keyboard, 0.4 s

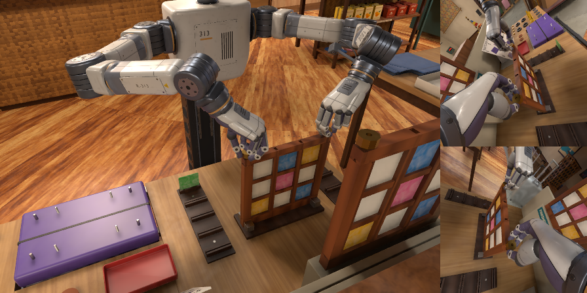R 49 446 564, -2 100 1, 99 2 -12, 14, tips 14 33 124, 25 64 125, 5 59 124, -10 41 57, -22 41 52. L 268 444 652, 0 100 -1, 79 1 61, 11, tips 11 -35 123, 25 -63 125, 6 -57 124, -10 -43 56, -22 -42 51. Base. Camera 719, -2 60 80, 100 3 0

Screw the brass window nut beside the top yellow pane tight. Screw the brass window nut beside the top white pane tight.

R> e40 x13 index -1 -2 -1 ring 0 1 -1 L> x10 thumb 1 0 -1
